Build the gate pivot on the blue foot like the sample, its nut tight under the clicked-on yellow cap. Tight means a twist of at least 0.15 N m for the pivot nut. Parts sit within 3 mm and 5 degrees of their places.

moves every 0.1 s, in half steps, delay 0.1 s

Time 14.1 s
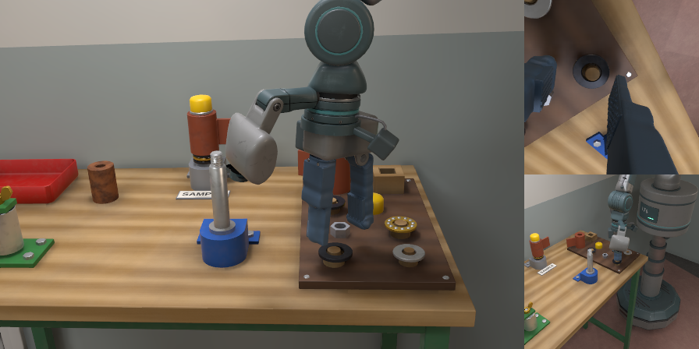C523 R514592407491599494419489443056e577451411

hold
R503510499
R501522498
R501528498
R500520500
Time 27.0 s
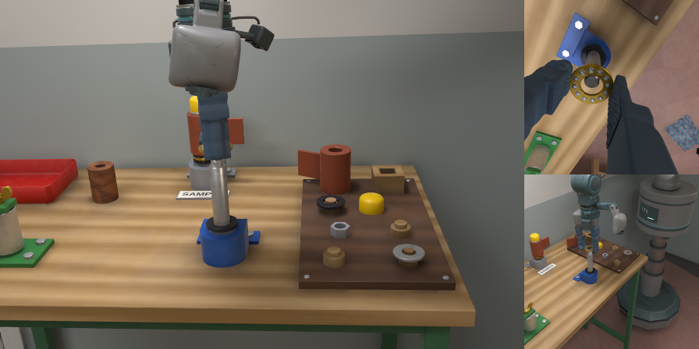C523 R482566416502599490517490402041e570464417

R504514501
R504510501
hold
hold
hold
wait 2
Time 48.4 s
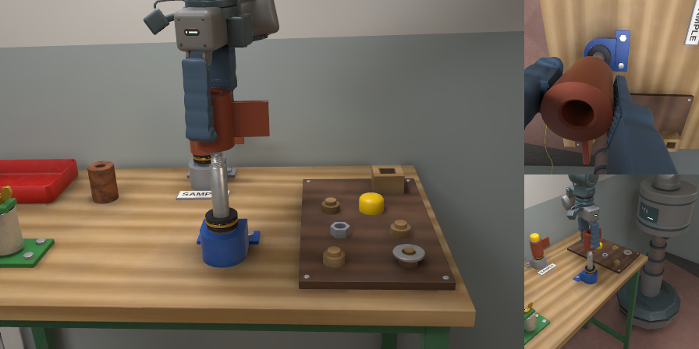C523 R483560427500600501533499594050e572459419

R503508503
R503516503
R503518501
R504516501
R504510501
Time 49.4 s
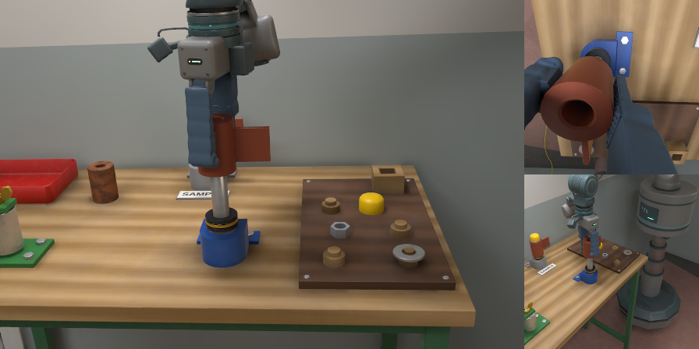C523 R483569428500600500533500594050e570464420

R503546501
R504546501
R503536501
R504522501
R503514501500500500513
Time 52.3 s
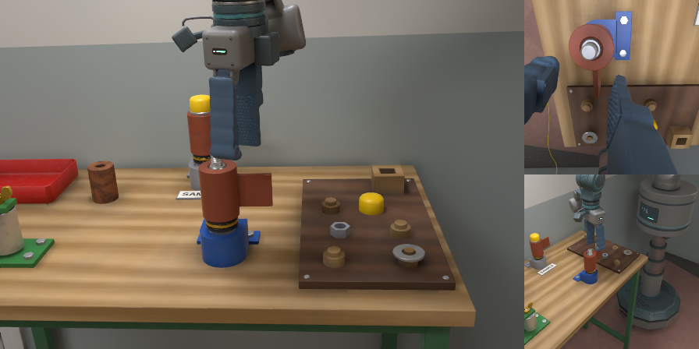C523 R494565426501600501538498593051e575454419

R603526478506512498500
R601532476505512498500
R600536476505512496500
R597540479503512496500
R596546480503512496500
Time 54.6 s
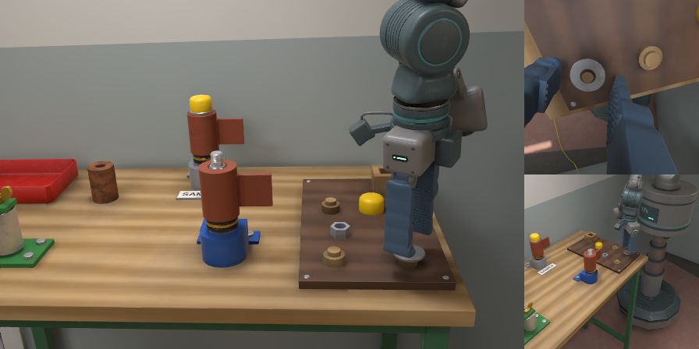C523 R546593414506599508557490582052e582442409

R498526497
R502524499
R503512500500500500500
R503502500500500500460
R499496498500500500460
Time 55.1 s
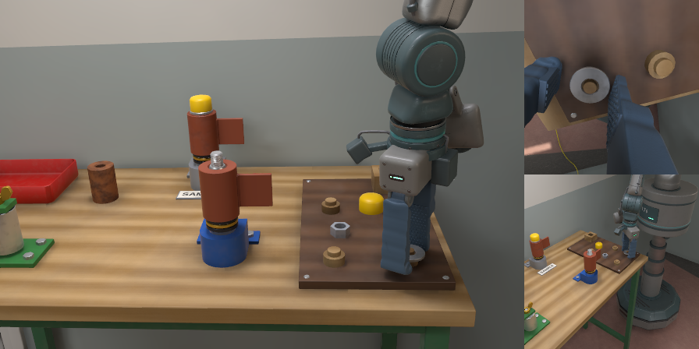C523 R545599413506599508557490581052e579447409

R498498497500500500460
R500498497500500500460
R503498500500500500490
R503498500500500500490
R503498500500500500490
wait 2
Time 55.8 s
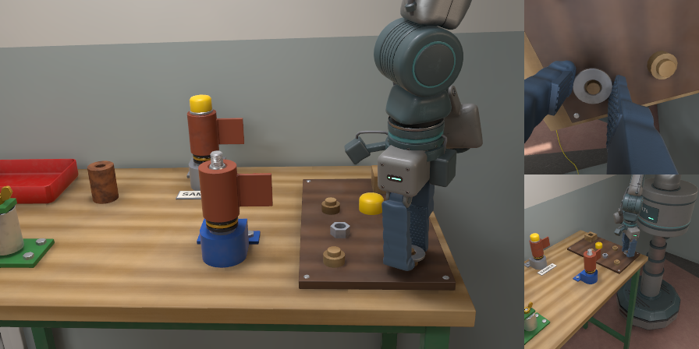C523 R545598412506599509557489581038e579447408

hold
hold
hold
R504498502
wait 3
R501482502
R495464504
R475440506500504500500
R451428511500508500500
R430426517500510500500
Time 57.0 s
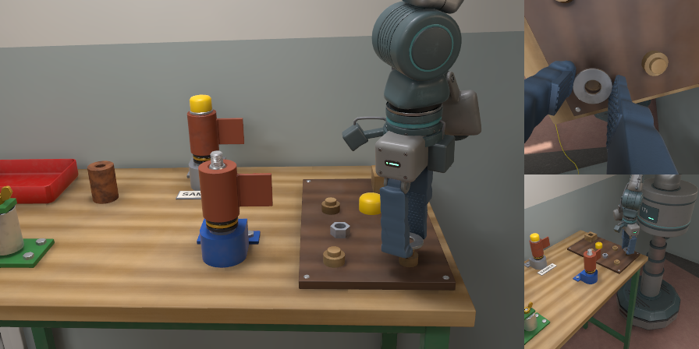C523 R543592413506599509558489581038e582443409

R418430521500510500500
R412436522500512500500
R409438522498512501500
R408444520499512501500
R406446522499512501500
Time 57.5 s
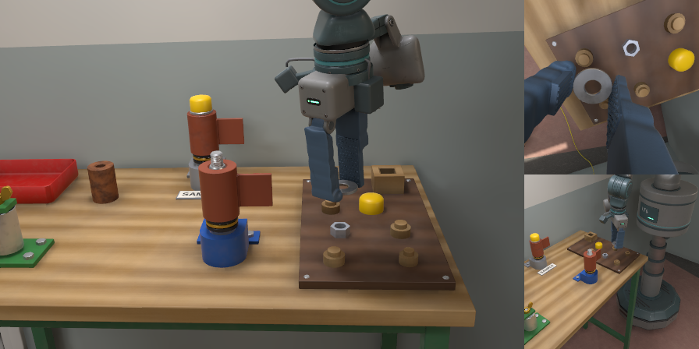C523 R522575418508599508565489575038e583442412

R406450524501512501500
R404452526501512501500
R404458522501512501500
R410468521499512501500
R432488518500508503500
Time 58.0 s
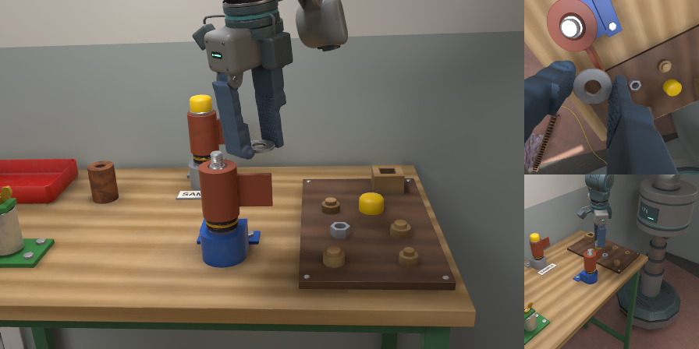C523 R496563423509599507573489567038e575454415

R456506513500506503500
R479514506
R495514503
R502510501
R504506501
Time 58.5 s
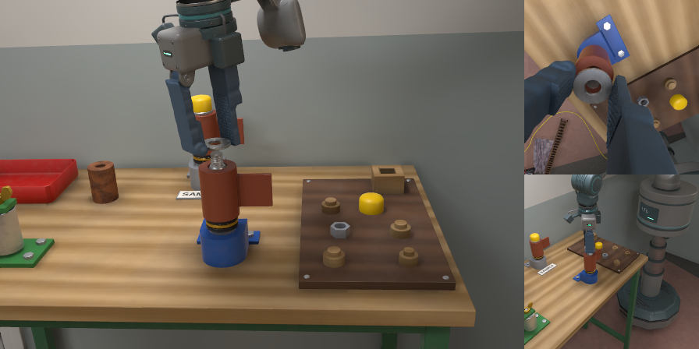C523 R485564425508599507576489564038e569466416

hold
hold
hold
R504500501
R503502500
R503504500
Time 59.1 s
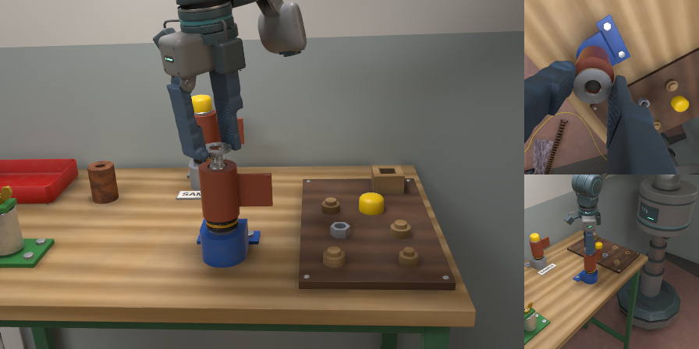C523 R485566425508599507576489564038e569466416

R502502501
R503502502
R504504501
R504508501
R504512501
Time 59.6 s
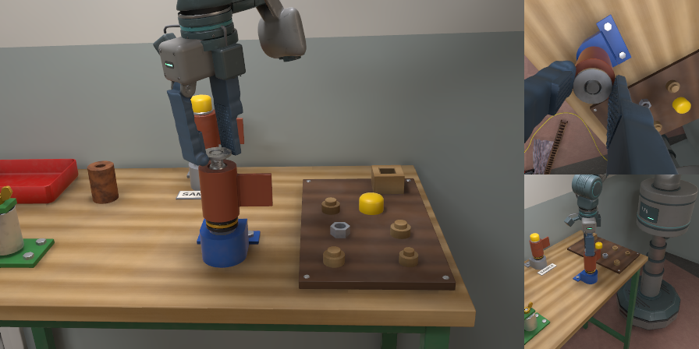C523 R485567425508599507576490564038e569467416

R503510502
R504506501500500500513
R506502502
R508498503
hold
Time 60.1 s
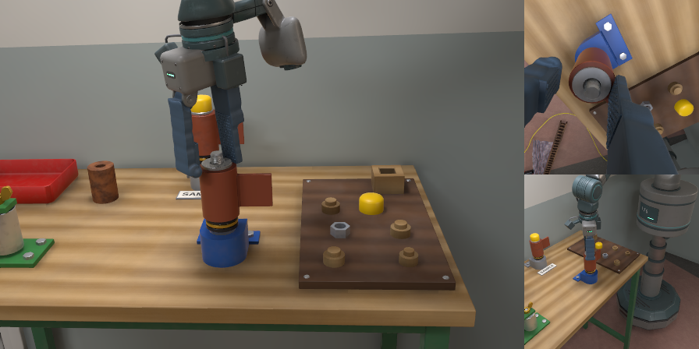C523 R485570425508599507576489564052e568468416

hold
hold
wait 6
R506476502
R513458503499502502485
R541446507498506503500
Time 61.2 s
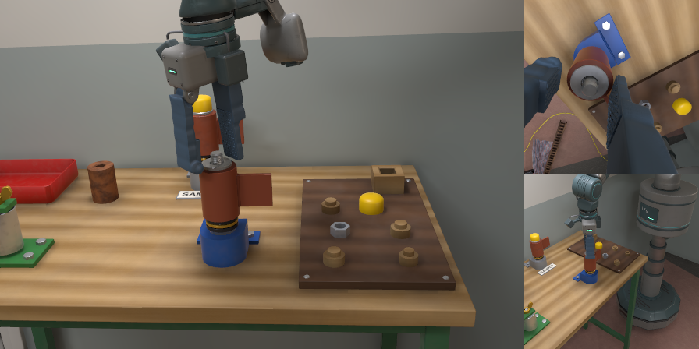C523 R486567426508599507576489564052e569467417

R574456510496512505500
R599476513496516505500
R612504513495518506500
R609534515495518504500
R603552514495516504500
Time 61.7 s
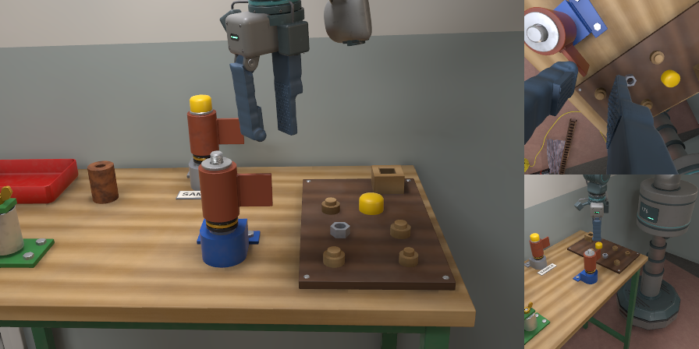C523 R507562428503600503584496554037e581445419

R589572512498514503500
R576584509498512503500
R556594506499508502500
R537594503499506502500
R521580504
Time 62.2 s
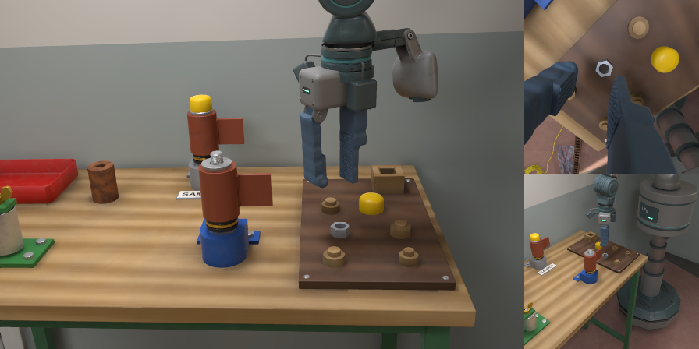C523 R525583431500600500589500545037e584442422

R511556501
R504528500
hold
hold
hold
R498510499
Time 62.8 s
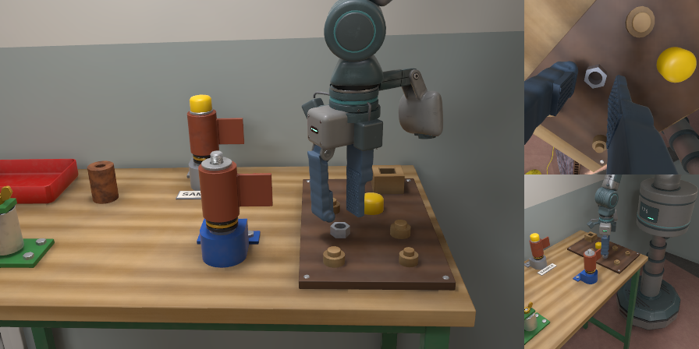C523 R527594431500600500590500544037e579449424

R497524496
R499532497
R501526498
R500514500
R498502499500500500464
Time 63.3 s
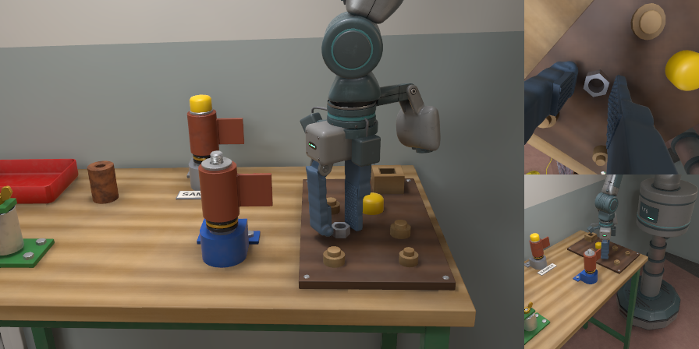C523 R526600430500600500590500544037e576454424

hold
R500498500
R500498500
hold
hold
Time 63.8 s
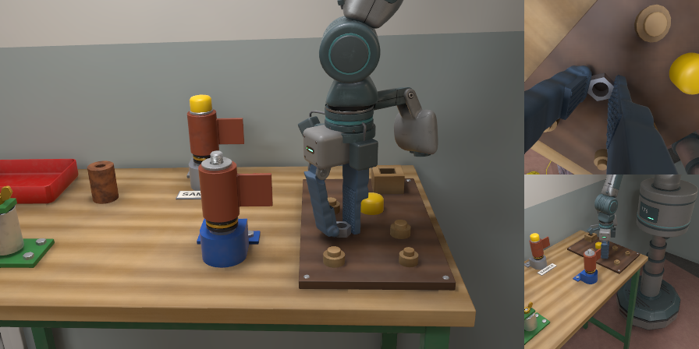C523 R525600430501600500590499544023e575455424

hold
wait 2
R503478499
R502456501
R496424500499496502500
R485404499500490500500
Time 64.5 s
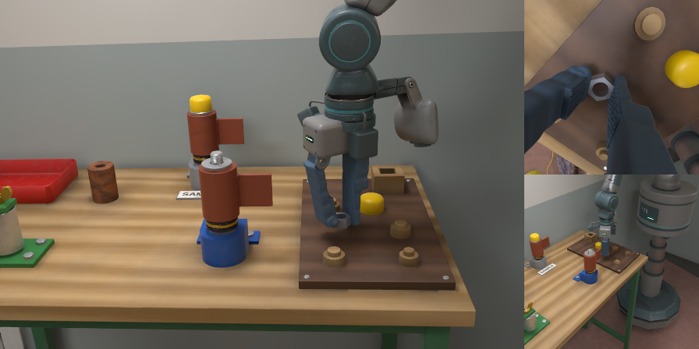C523 R525595430500600500589500545023e577452423

R464394495500478500500
R445400493500468500500
R426410491498458499500
R416422489500452500500
R408432487500446500500
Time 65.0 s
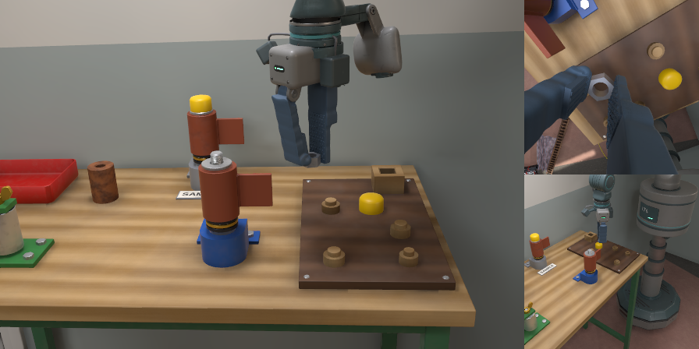C523 R512571429501600500575500566023e583442421

R402442489500444500500
R399456489500442500500
R403472489501444502500
R426494490501456502500
R455512495499470503500
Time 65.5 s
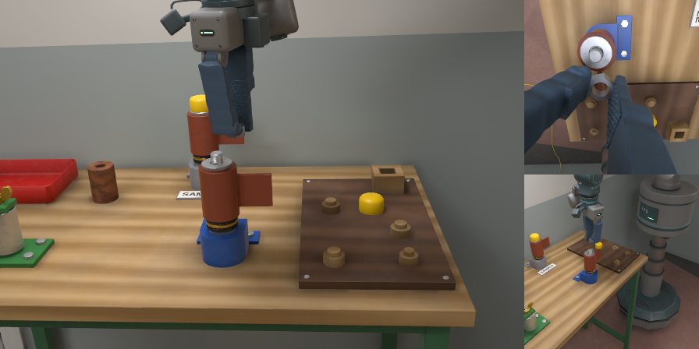C523 R487559425502600501534499594023e575455418

R480520498499486503500
R494516502
R502510501501500502500
R504506501
hold
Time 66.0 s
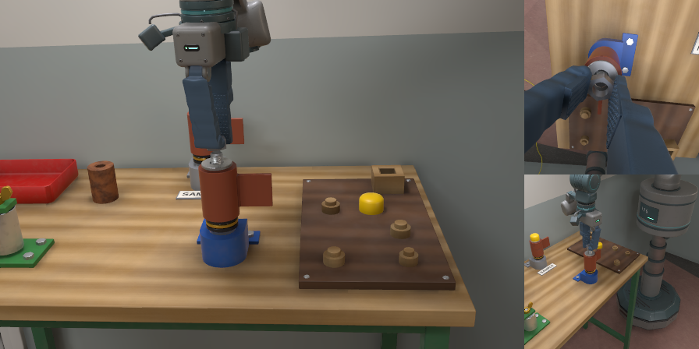C523 R483564425501600501525499597023e571463418

hold
hold
R502500501500502500500
R500504500
R502506499
R502504501
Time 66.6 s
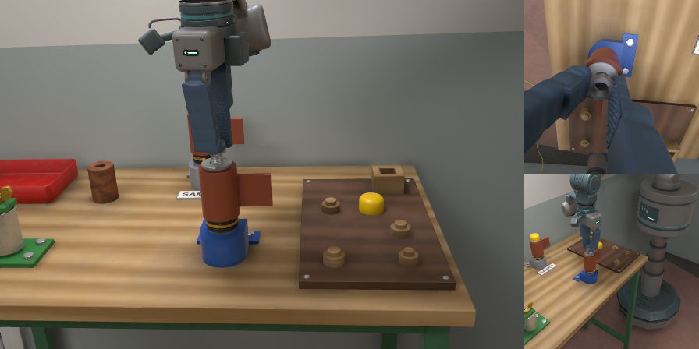C523 R482565425501600501526499597023e570464418

R502502501
R504502501500508500500
R508500498498546501500
R512500497498590501500
R510500494498614501500
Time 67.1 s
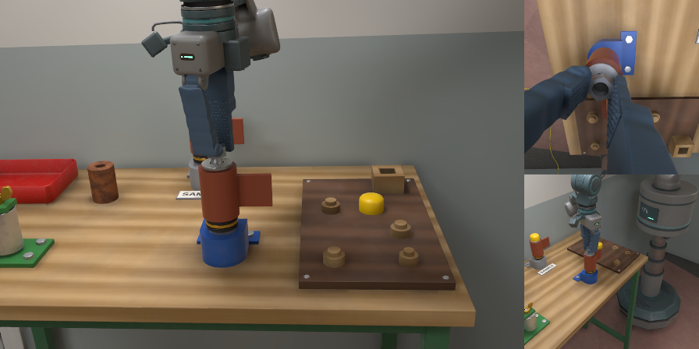C523 R483566424501600501545499589023e570464418

R509500492498620501500
R507500490499620501500
R505500489499620502500
R502500488499618502500
R500500488500618502500
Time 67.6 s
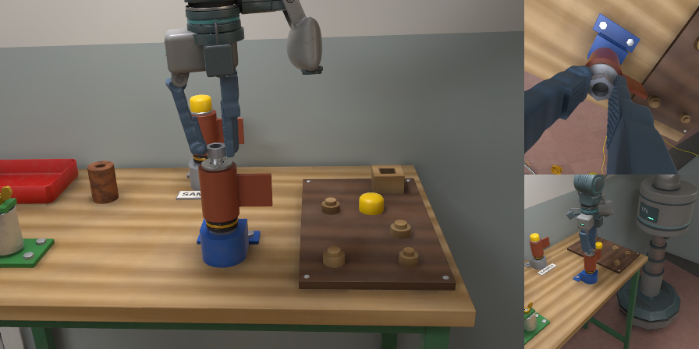C523 R485566422501600500600499505023e571462417

R497500490500620502500
R495500491501620502500
R492500493501620502500
R491500495501618502500
R490500497502618501500
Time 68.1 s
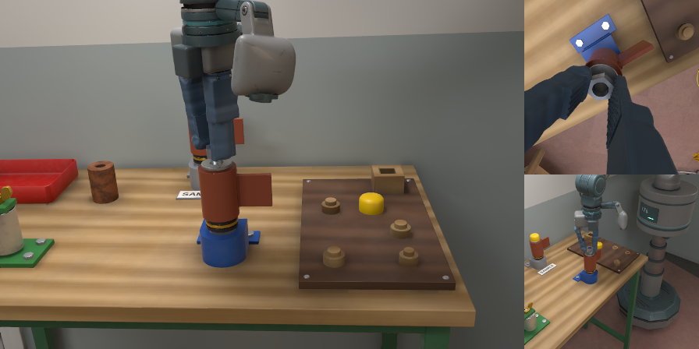C523 R483566419501600500553499415023e570463416

R489500499502618501500
R489500503502620500500
R490500506502620502500
R491500508502618502500
R494500511503618501500
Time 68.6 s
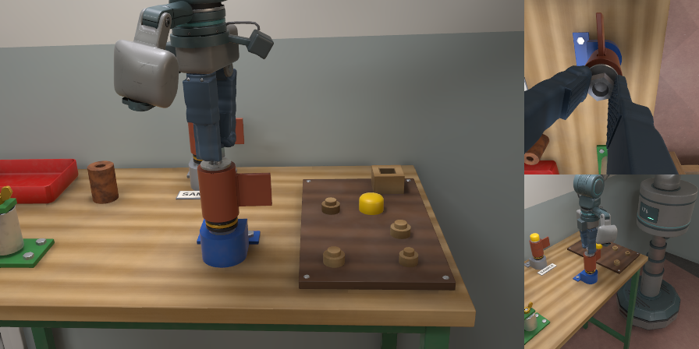C523 R480566419501600500453500412023e569467416

R496500512502620499500
R497500514500620500500
R501500514502618501500
R504500514503618499500
R506500513502620498500
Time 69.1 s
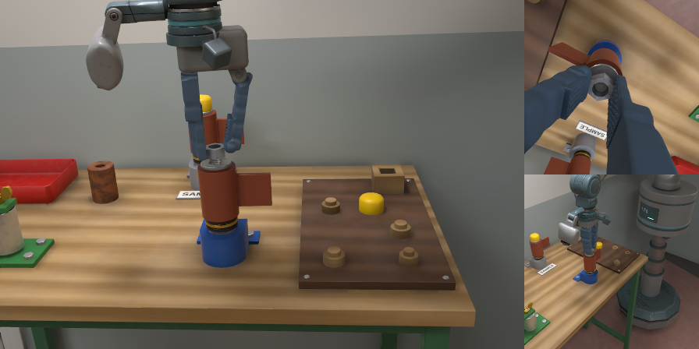C523 R478566422500600500400500497023e568468417

R509500513500620498500
R512500511500618500500
R512500509500618500500
R514500507500618497500
R514498505498612499500
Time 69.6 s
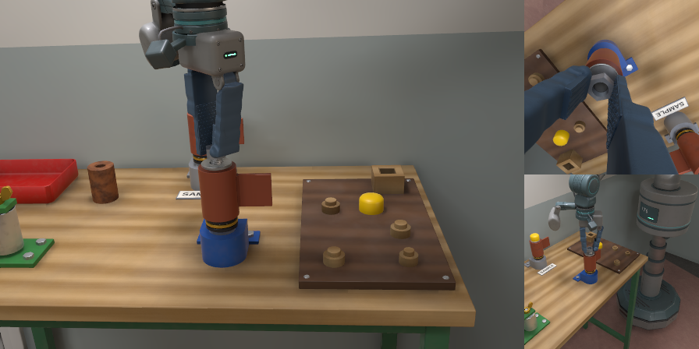C523 R480566424500600500448499585023e569467418

R512498503498572499500
R508498502498530500500
hold
hold
R504498500498500500510
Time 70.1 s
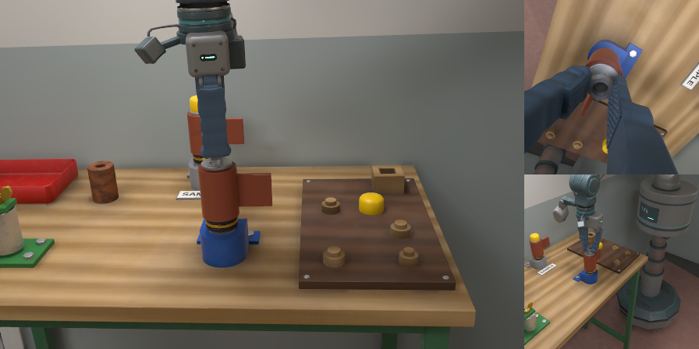C523 R481566425500600500488500599023e569465418

hold
hold
hold
R502496502500492500500
R496496504500450500500
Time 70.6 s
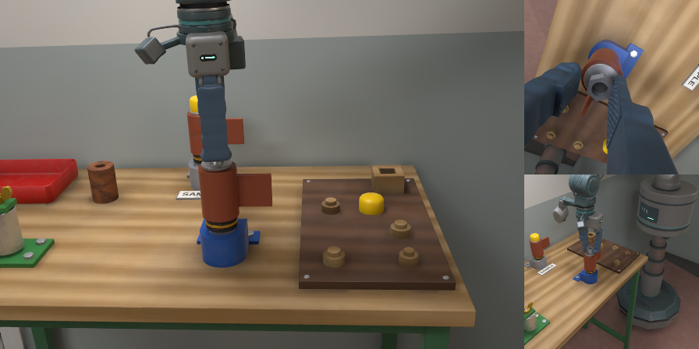C523 R481566425500600500488500599033e569465418

R492496503500406500500
R490496498498382500500
R490494493499378502500
R494496488499376502500
R497496487498376501500
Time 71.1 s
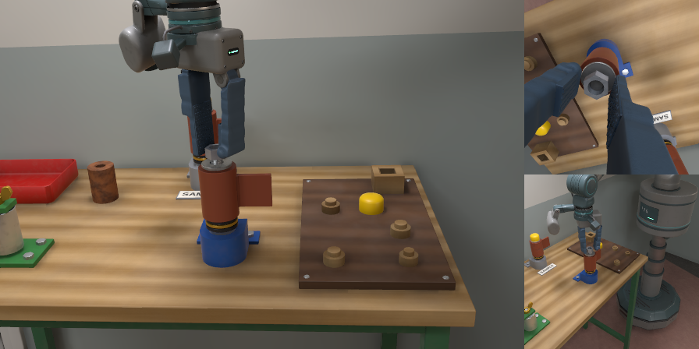C523 R478566424501600500417501555033e568469418

R502498486498378501500
R502496485499378502500
R507496486500378502500
R510496488500378502500
R514498488500378500500
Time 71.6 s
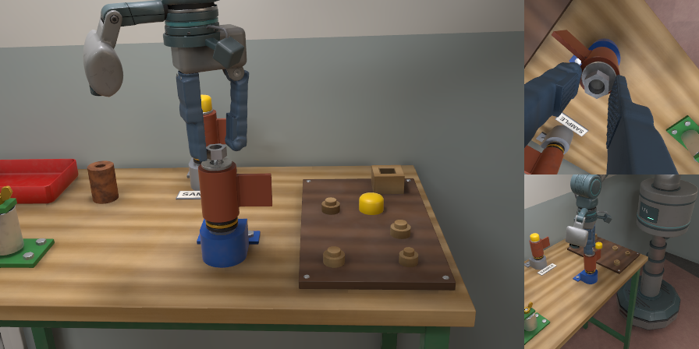C523 R478566420500600500412500452033e568469416

R516496491498378499500
R517496495497376500500
R518496499498376501500
R519498500498378501500
R520496502500378500500
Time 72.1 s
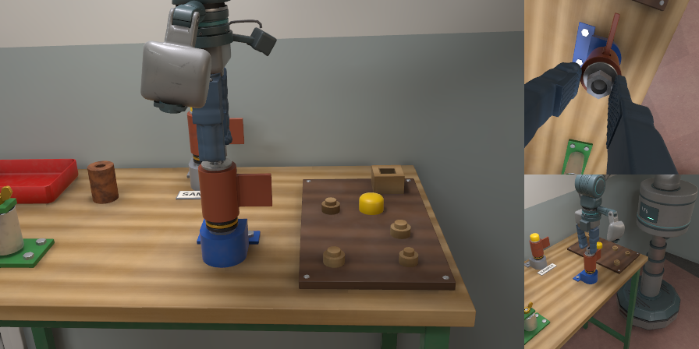C523 R482566418500600500503500400033e569465415

R517496506500378500500
R517496511500378500500
R515498514500378500500
R510496516499378501500
R508496516498376501500
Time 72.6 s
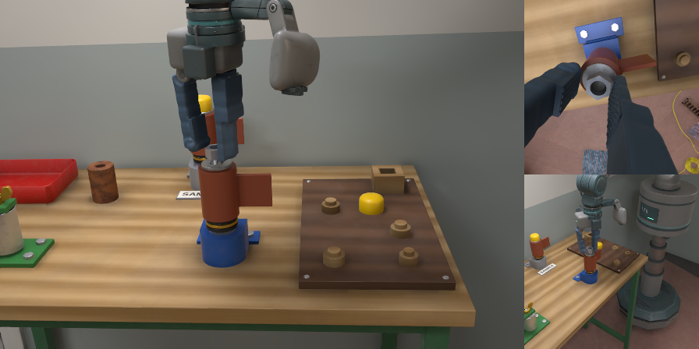C523 R485566420500600500590500456033e571461416

R504498518500376500500
R502498516500378500500
R499498514500386500500
R498496508500426500500
R496496503502470501467
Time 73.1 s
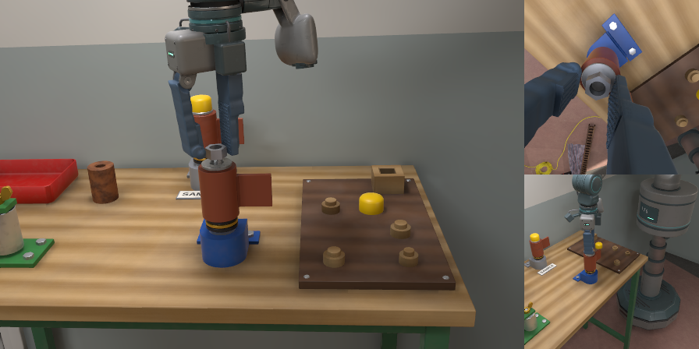C523 R485566424501600499583500555033e571462418

R498496499
hold
hold
R503498500499508502500
R505498496499548502500
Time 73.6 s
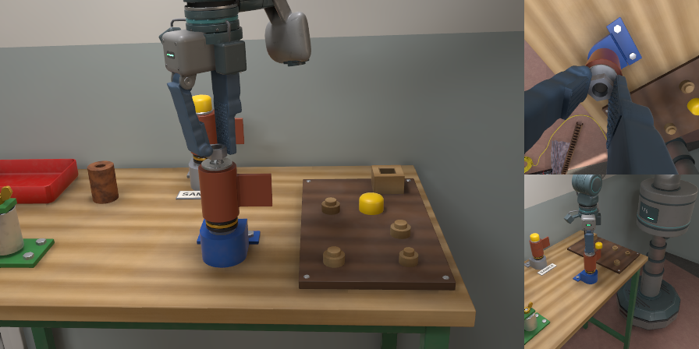C523 R484566424501600500580499559023e571462418

R506498492500594500500
R504498489500618500500
R502498488500622500500
R499498488500622502500
R496498488500622502500
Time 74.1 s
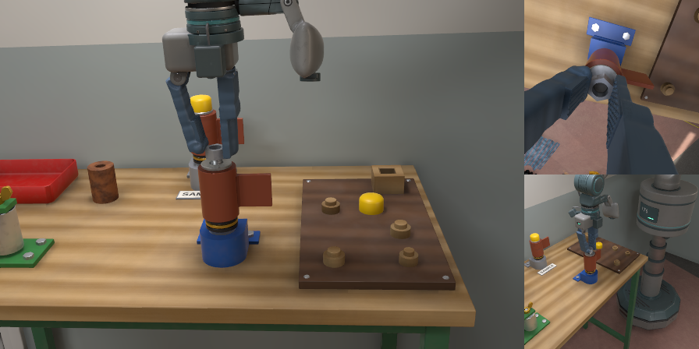C523 R484566421501600500597499477023e571462417

R495498491501622502500
R491498494500624500500
R490498496500624500500
R489498498502622501500
R491498501502622501500
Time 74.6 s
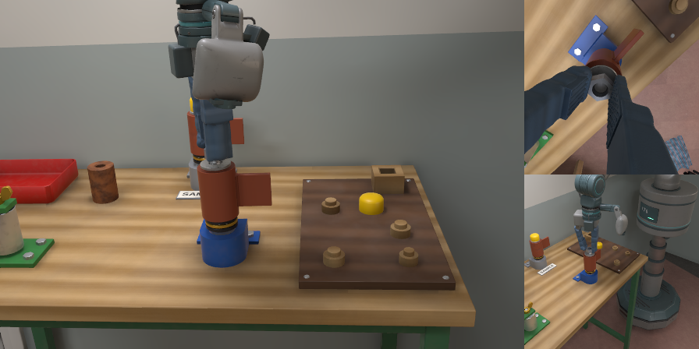C523 R482566419501600499525499403023e570464416

R489498505502622500500
R491498509500622500500
R493498511502622501500
R495498512503624501500
R498498513503624500500
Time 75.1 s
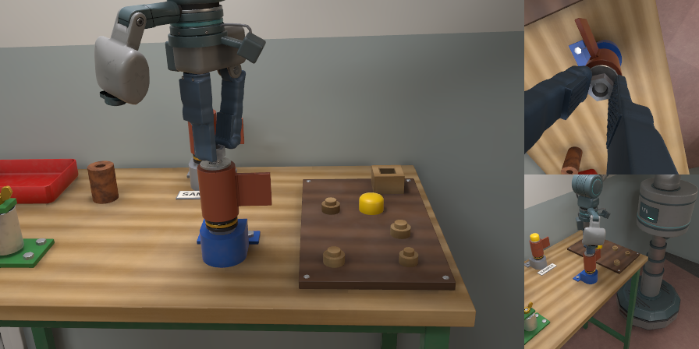C523 R479566420501600499426500433023e568467416

R500498514501622498500
R503498514501622498500
R505498515502622498500
R508498514502622498500
R511498512501622498500
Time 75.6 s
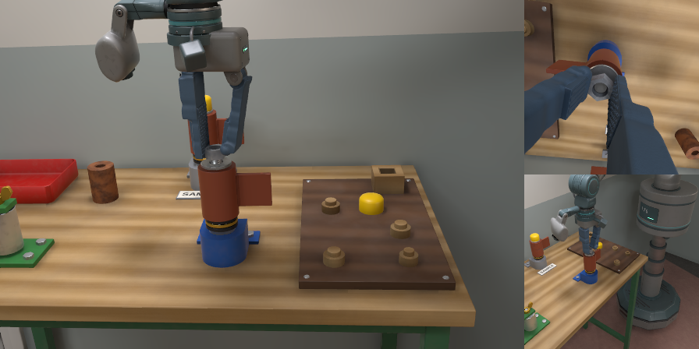C523 R479566423500600499406500535023e568468418

R512498510501622497500
R515498509502622499500
R515498507501616498500
R512498503499576497500
R508498502499530498500
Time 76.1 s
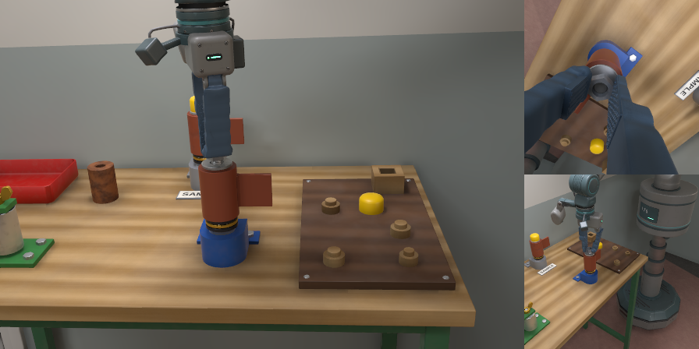C523 R481566425500600500483500599023e569466418

hold
hold
R504498500500500500510
hold
hold
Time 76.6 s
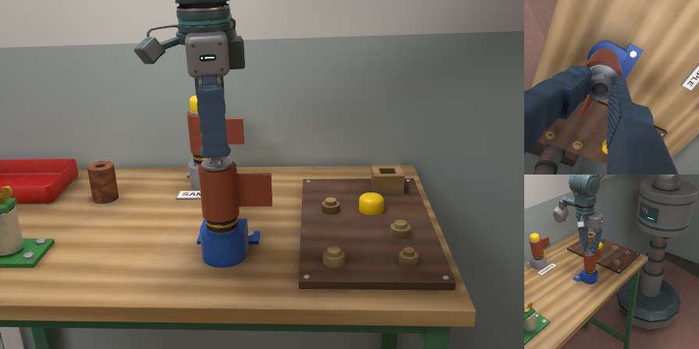C523 R481566425500600500488500599024e569465418

hold
R502496500498492500500
R498496502498452500500
R491496505498406500500
R490496500500382502500
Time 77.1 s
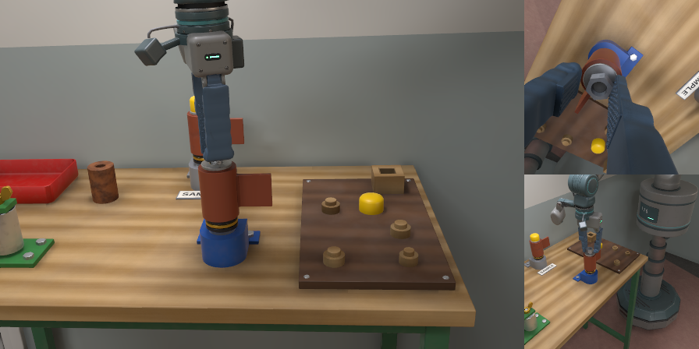C523 R480566425501600499467501594033e569466419

R490498493499378502500
R494496488499376502500
R497498487498376501500
R502496486499378503500
R504496484499378502500
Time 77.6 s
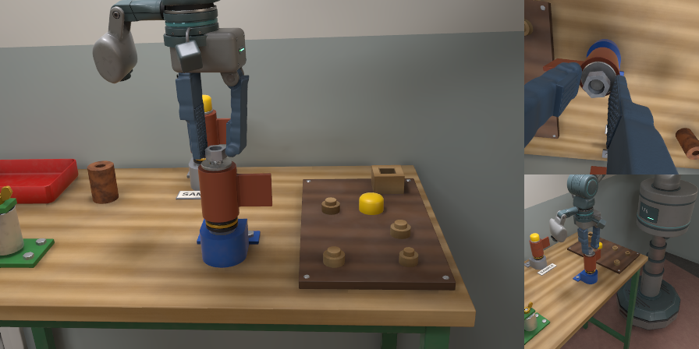C523 R478567423501600499401501515033e567470418

R507494486500378502500
R510498488500378502500
R514498488499378502500
R516498491497376500500
R517496495499376501500
